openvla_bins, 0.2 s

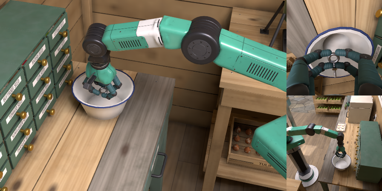R -135 -13 1382, -1 58 81, -90 -35 24, 7, tips 18 -13 130, 18 10 130, -18 9 130, -18 -10 131. Camera 1006, 3 -76 -66

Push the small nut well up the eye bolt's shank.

126 128 133 127 126 127 0 128 128 128 128 128 128 128 128 128 128 128 128
